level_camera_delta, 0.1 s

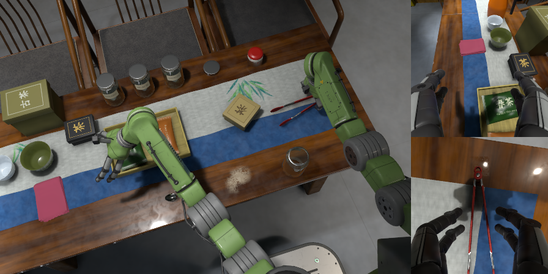R 348 1237 679, 19 98 9, 44 -1 -90, 60, tips 18 -38 147, 18 37 147, -18 37 147, -18 -37 147. L -389 1078 392, -66 74 -11, -16 0 99, 126, tips 18 71 147, 18 -71 147, -18 -71 147, -18 71 147. Camera 1275, -5 92 39, 100 6 0

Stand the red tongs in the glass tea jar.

R500516500500500500501t500500500i500500500m500500500r500500500 L500500500500500500499t500500500i500501500m500500500r500500500
